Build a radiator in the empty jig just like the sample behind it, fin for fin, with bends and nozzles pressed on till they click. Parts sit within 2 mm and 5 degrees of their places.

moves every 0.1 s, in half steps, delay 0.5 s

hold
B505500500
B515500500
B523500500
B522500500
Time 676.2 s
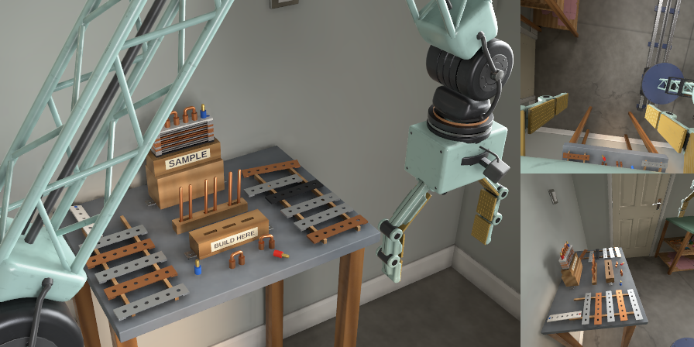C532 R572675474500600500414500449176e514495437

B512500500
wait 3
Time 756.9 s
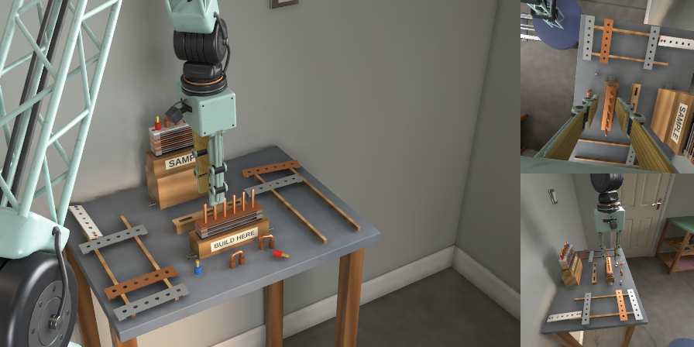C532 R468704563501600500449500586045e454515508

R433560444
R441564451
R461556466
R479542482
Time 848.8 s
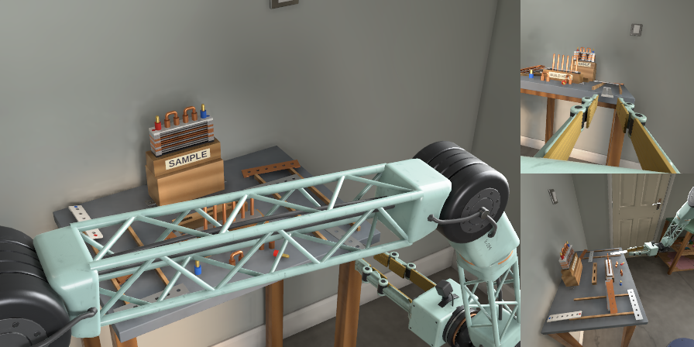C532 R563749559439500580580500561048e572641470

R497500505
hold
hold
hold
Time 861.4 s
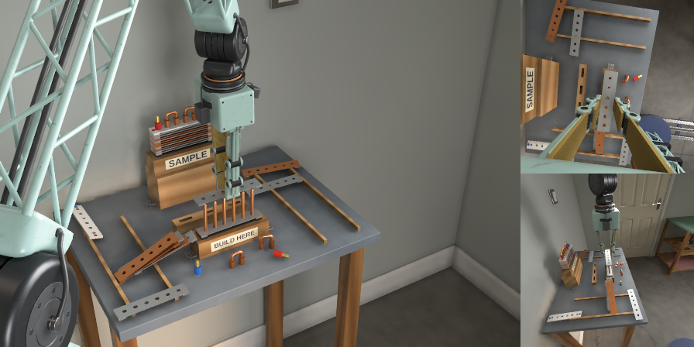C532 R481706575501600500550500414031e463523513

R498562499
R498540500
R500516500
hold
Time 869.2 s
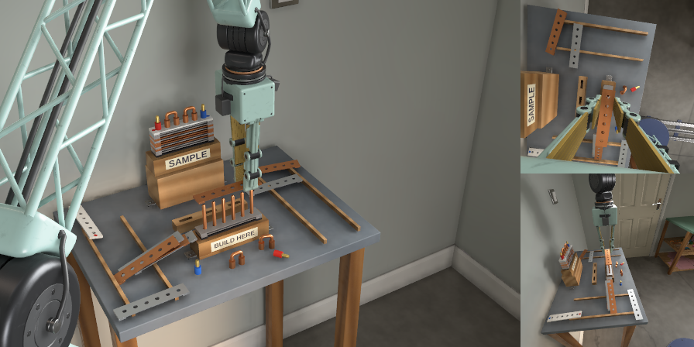C532 R491705581500600499551500414031e470526514

R498512499
R497522497
R498532499
R498538500
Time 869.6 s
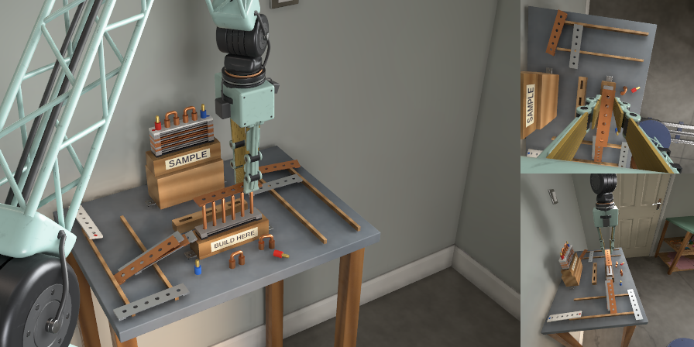C532 R491705580500600500551500414031e470526513

R500552502
R502562501
R502556500
R500536500
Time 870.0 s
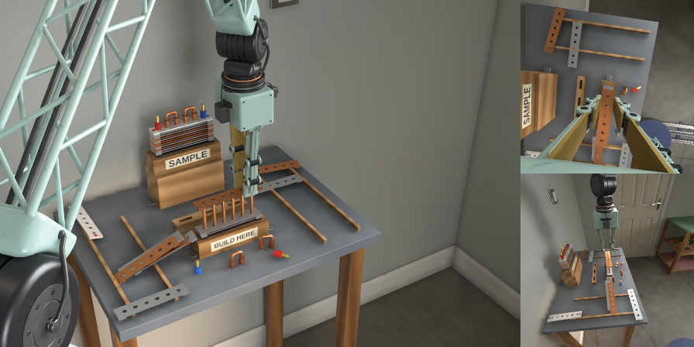C532 R491710580500600500551500414031e470528516

R500514500
R500504500
hold
hold
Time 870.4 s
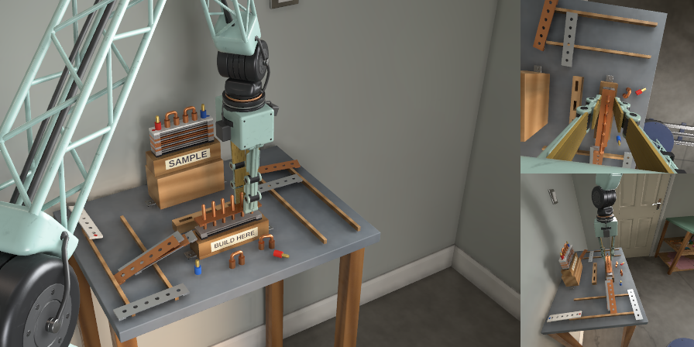C532 R491722580500600499551500414031e472537521

R500500500500500498513
hold
hold
hold
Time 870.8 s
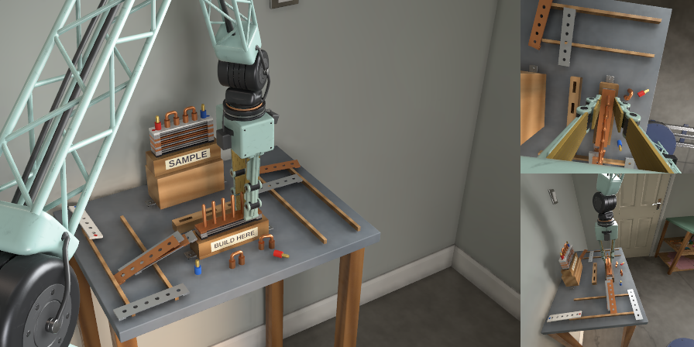C532 R491724580500600500551500414031e472538522

hold
hold
R500492500
R500476500
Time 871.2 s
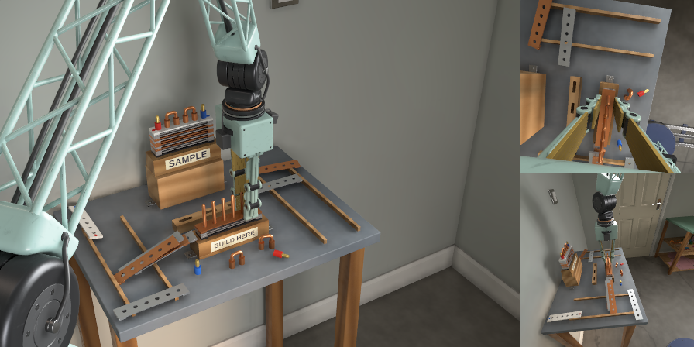C532 R491724580500600500551500414041e472538522

R515466511
R541468533
R561484557500502502500
R565500575
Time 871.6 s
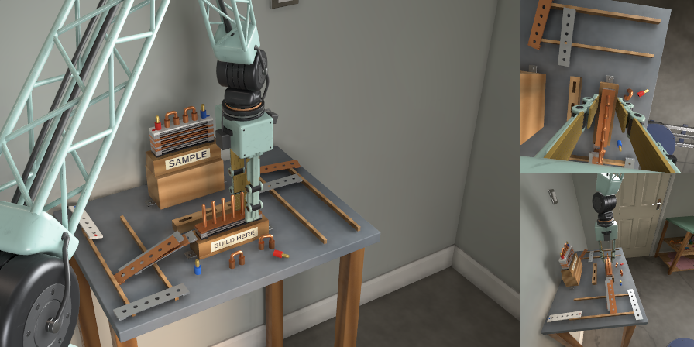C532 R491723580500600500551500414045e472538522

R560510588
R552518596502502500500
R539524602504504499500
R527528605506504499500
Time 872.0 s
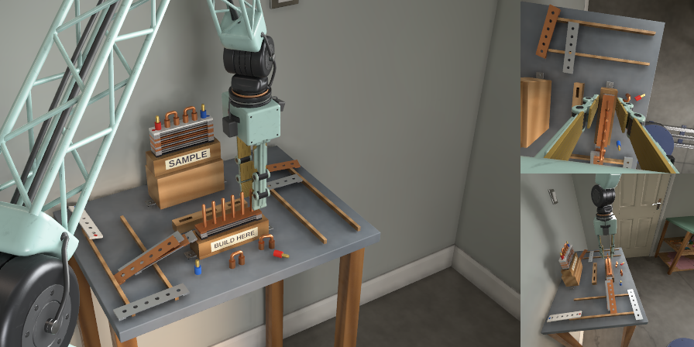C532 R498717587500600500550500413045e475538521

R515532603
R502538600507502496500
R494540584
R492540553508502498500
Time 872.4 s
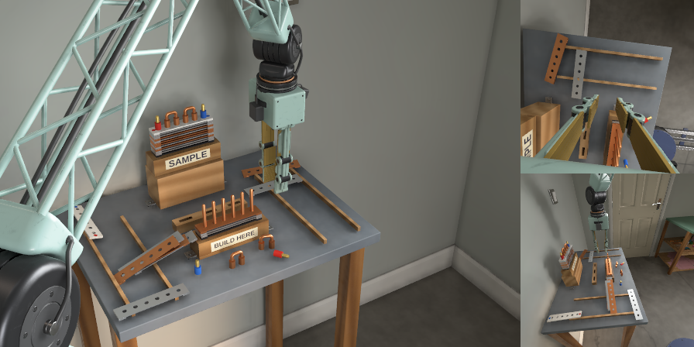C532 R509720607498600499548500413045e481553528

R496532526
R498520511
R499510504
hold
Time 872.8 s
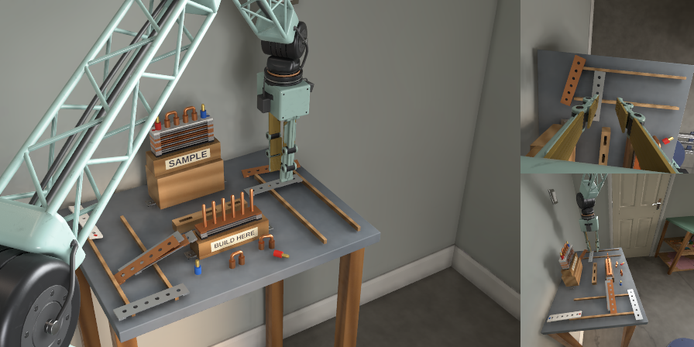C532 R511727628499600499547500412045e480573538

hold
hold
R500510500502500501500
R500520500505500503500
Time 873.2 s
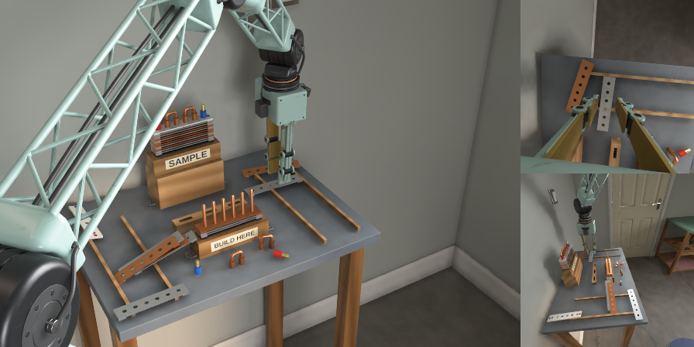C532 R510732631499600502547502412045e480578540

R500524500505500503500
R498520500504498501500
R498514500
R500508500
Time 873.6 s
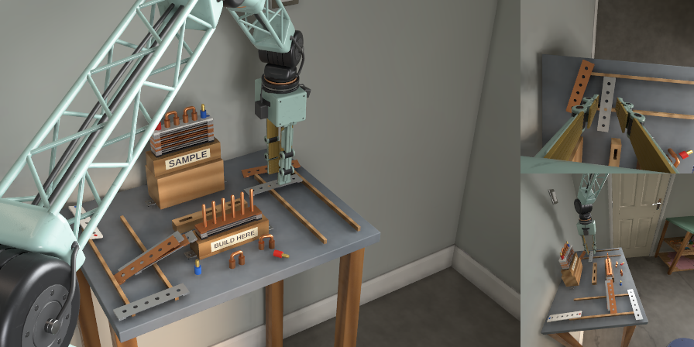C532 R510733631499600503547503412045e480577539

R500502500
R500502500500500500478
hold
R500500500
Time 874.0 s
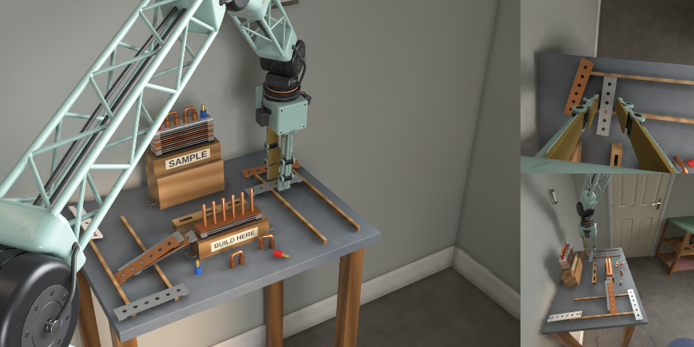C532 R510737631498600506547506412045e481579539

hold
hold
hold
R500498500
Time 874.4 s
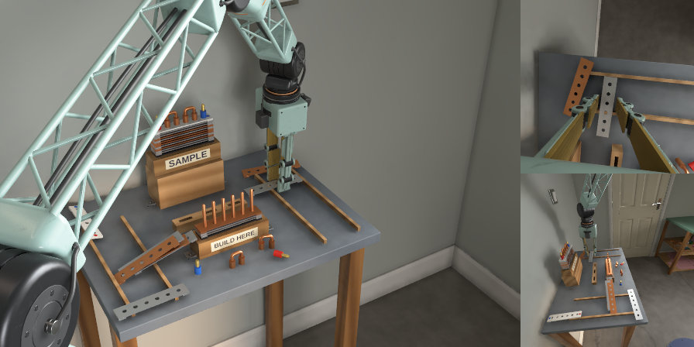C532 R510738631498600506547506412042e481579540

R500484500
R499466496
R490442478
R479428458498500500500
R468426438496498499500
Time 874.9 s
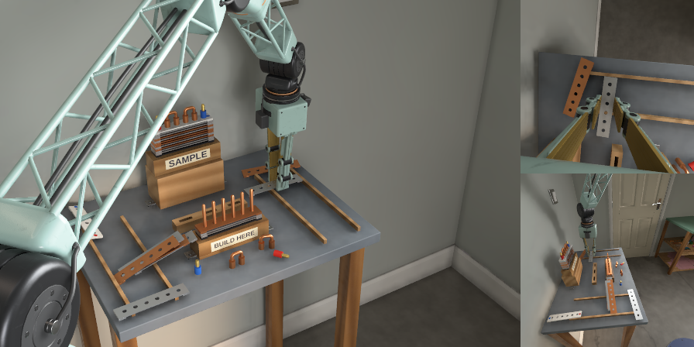C532 R510737631498600506547506412031e481579540

R464434426
R462444419492498500500
R461448415
R458454413490498502500
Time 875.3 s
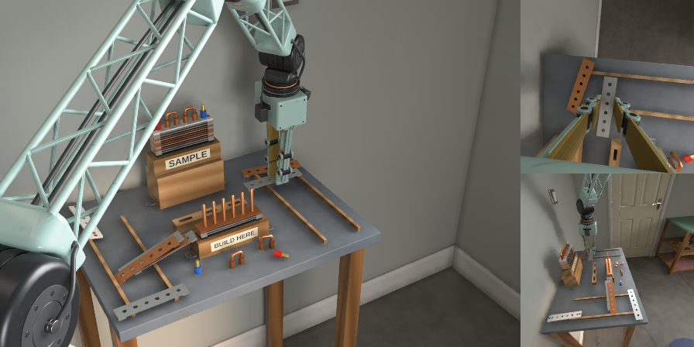C532 R509729628498600507547507412031e480566535

R456458412490498500500
R456460412490498500500
R456464410
R458472409492498500500
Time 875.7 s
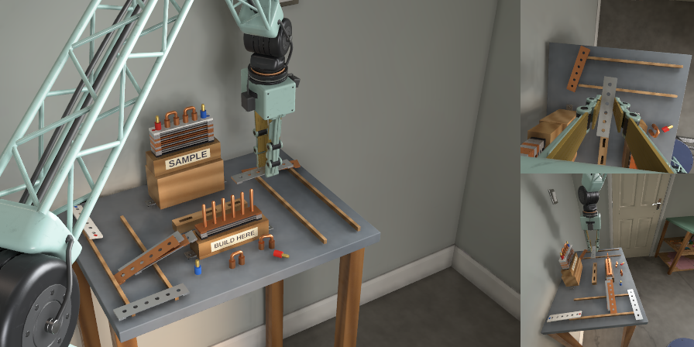C532 R501715612500600507548506413031e474545526

R459484415492498500500
R471502439492498502500
R483516465
R493520487
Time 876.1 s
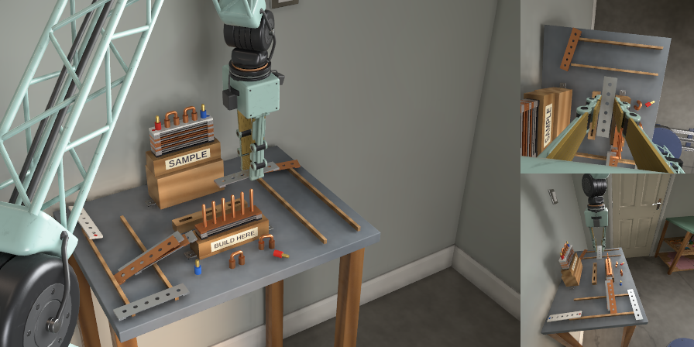C532 R492706593500600504549504413031e468528516

R497514497496500501500
hold
hold
hold
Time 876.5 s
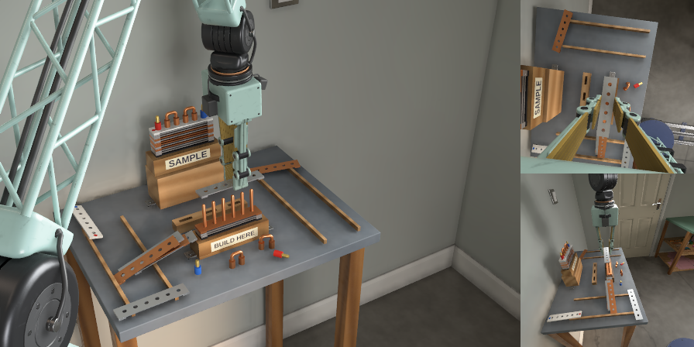C532 R485703577501600502551502414031e465522512

hold
R498512500501500498500
R498522500
R498532500501500496500
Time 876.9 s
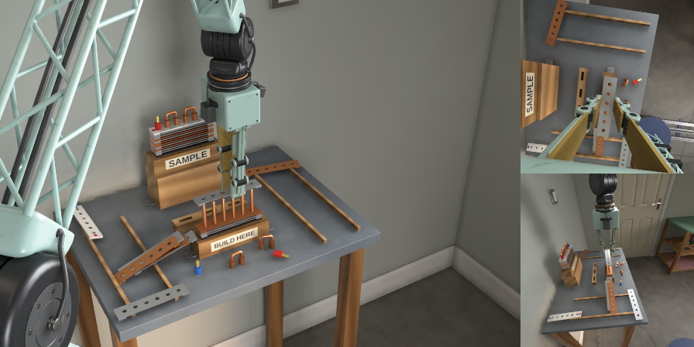C532 R484706576500600500551500414031e465523513

R500534500501500498500
R500548500
R502560500
R502552500
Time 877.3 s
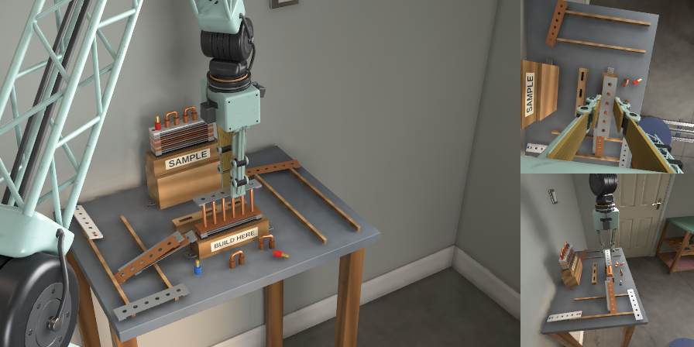C532 R484707576501600500551500414031e465525514

R500532500
R500512500
hold
hold
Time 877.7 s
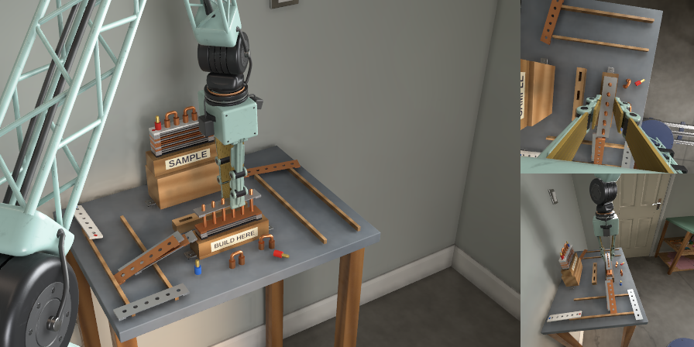C532 R484717576502600501551500414031e466532519

R500502500500500498513
hold
hold
hold
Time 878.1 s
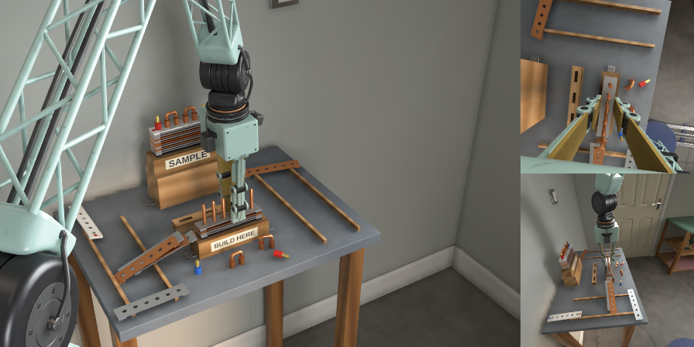C532 R484723576502600501551500414031e467534521

hold
hold
R500492500
R500476500
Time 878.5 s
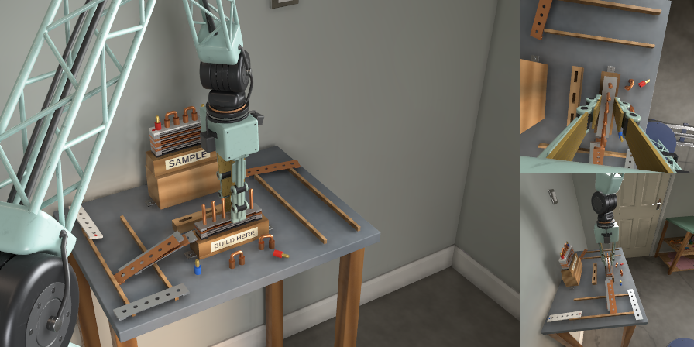C532 R484723576502600501551500414040e467535521

R483464490499500496500
R454466472493502487500
R433478461491502480500
R429492462494502477500
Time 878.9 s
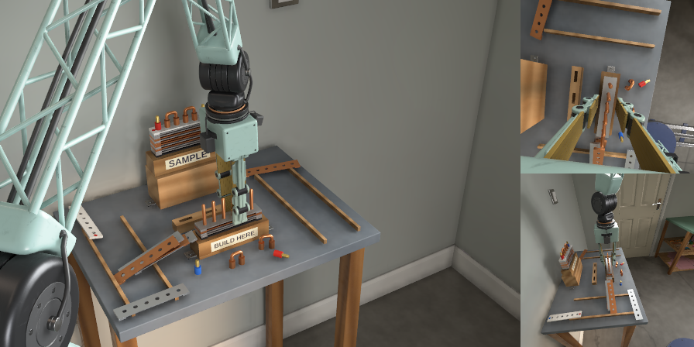C532 R484723576502600501551500414044e466534521

R433498461496502476500
R440502463499500478500
R447506470504498481500
R452506471506498484500
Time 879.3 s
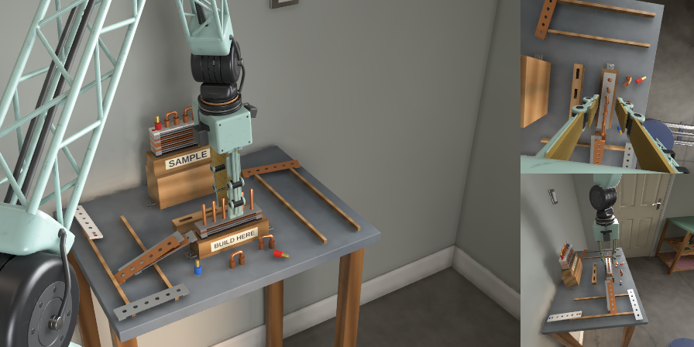C532 R478716573508600499550495413044e456528519

R452506471507498488500
R455506476508496492500
R462510478509496496500
R464512478510496500500
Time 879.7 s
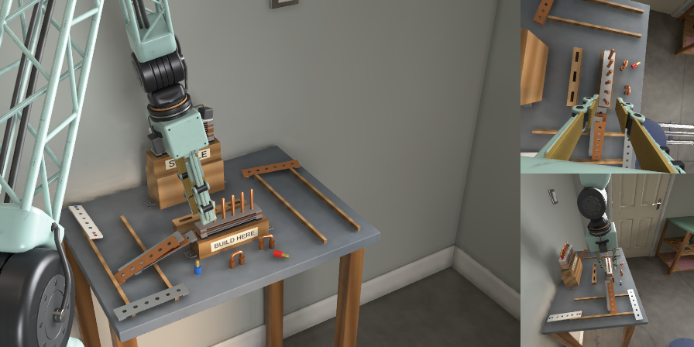C532 R464716565524597499548487413044e439525519

R464512478509496502500
R464510480509496504500
R469518483509496504500
R474528486508496506500
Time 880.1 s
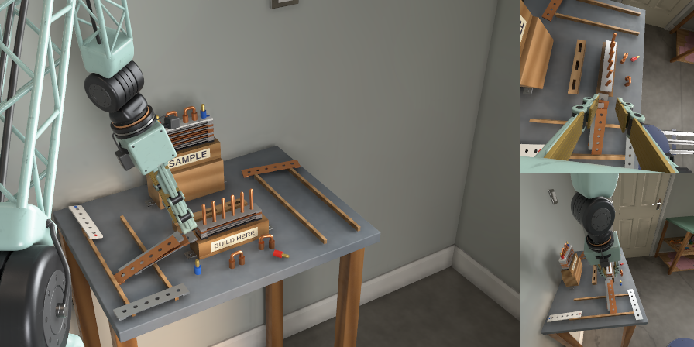C532 R454717559531595507549490414044e427525519

R484526492
R497516497
R502508500
hold
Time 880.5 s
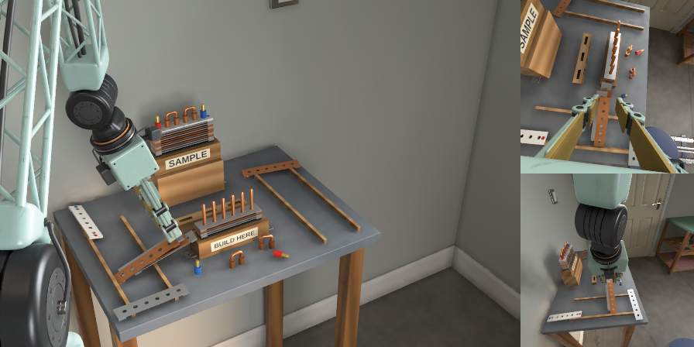C532 R446720555530594515552497415044e422525519

hold
hold
R503508505
R504516507498500500500
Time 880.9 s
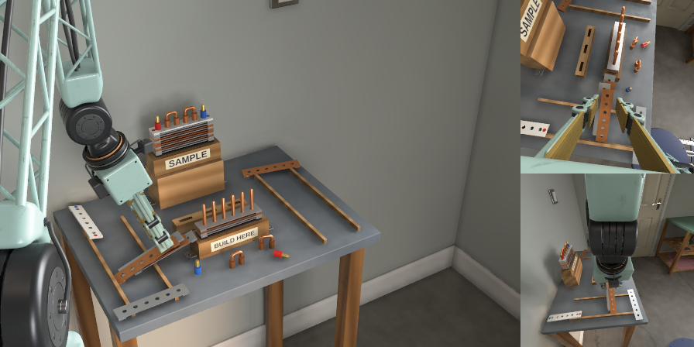C532 R444724553528594518553500415044e421528521

R506520507
R505518503
R502512501
R500506502
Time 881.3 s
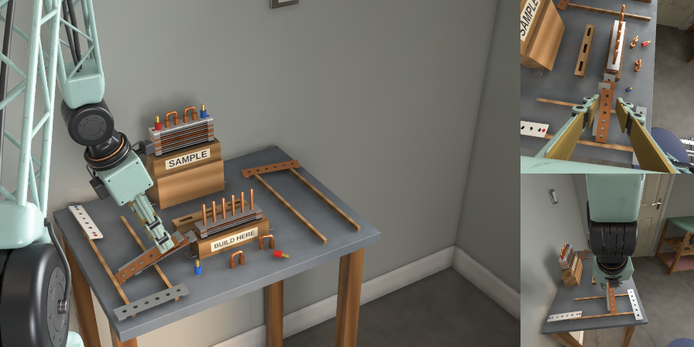C532 R444725553528594517553500415044e422529522

hold
hold
R500500500
R500500500500500500478
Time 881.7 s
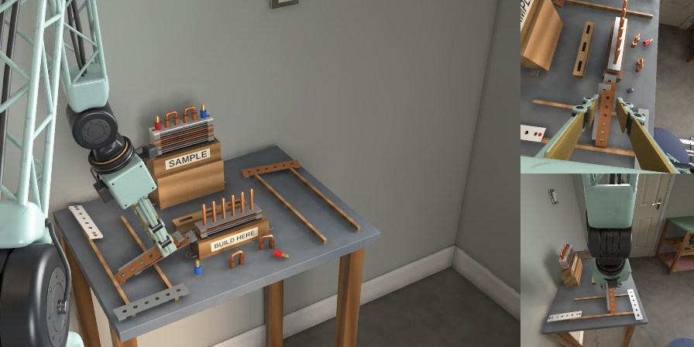C532 R445729554528595516553499415044e423532525

hold
hold
hold
hold
hold
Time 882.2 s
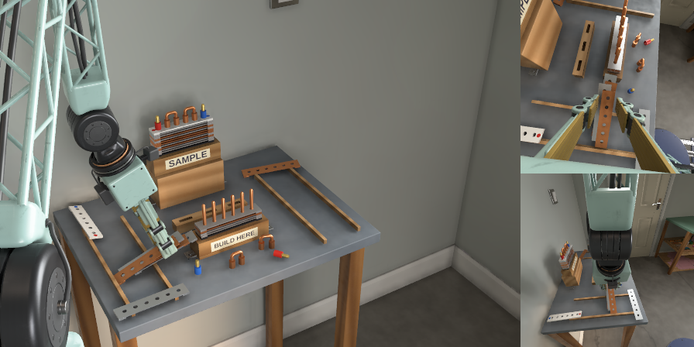C532 R445729554528595516553499415044e423532525

R500498500
R500484500
R502468501
R509456504497502497500
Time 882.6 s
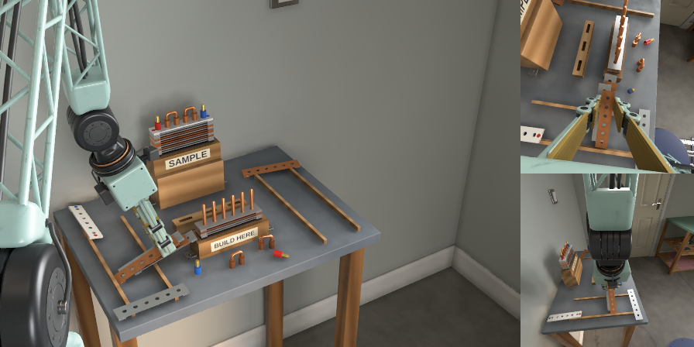C532 R445729555528595516553499415031e423532525

R516450508496504493500
R518448508493506489500
R523454511493506489500
R528462516490506492500
R533466519489506497500
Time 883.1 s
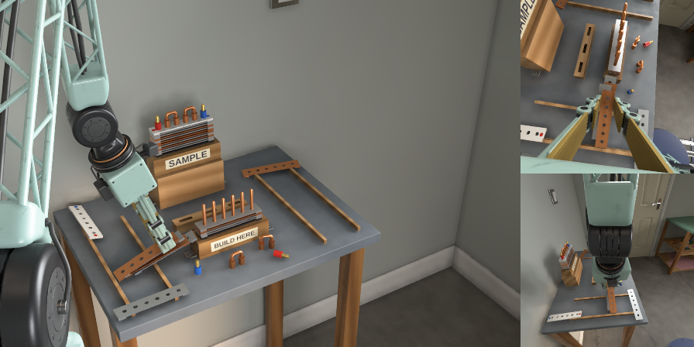C532 R445725555528595517553499415031e423527521

R533466519489506497500
R538466520490506500500
R545468524489506505500
R550468529488506511500
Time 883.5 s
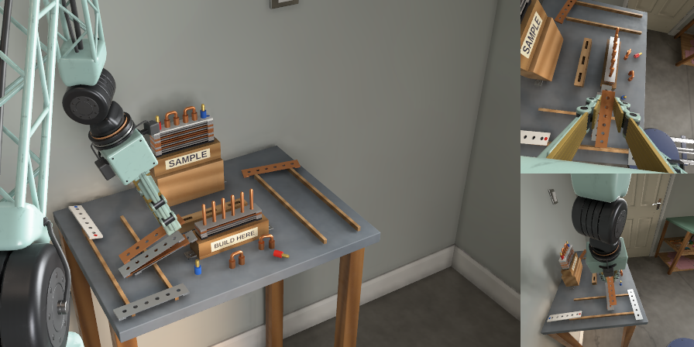C532 R450714557534593512550492414031e424521516

R555468532489504515500
R564468536493502520500
R571470540497500523500
R581474546502498526500
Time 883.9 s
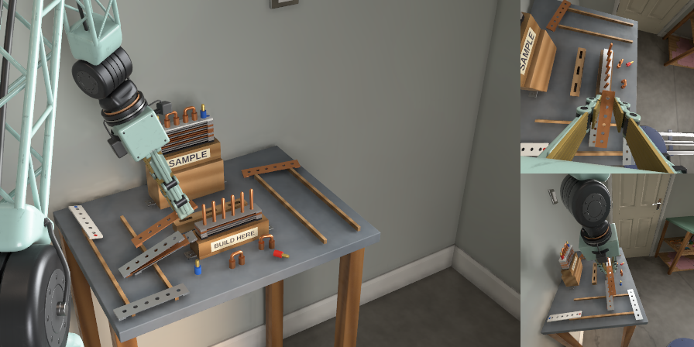C532 R458707562535594502546485412031e430519514

R585484547506496525500
R581506546510496524500
R569528539511496520500
R543538523509496512500
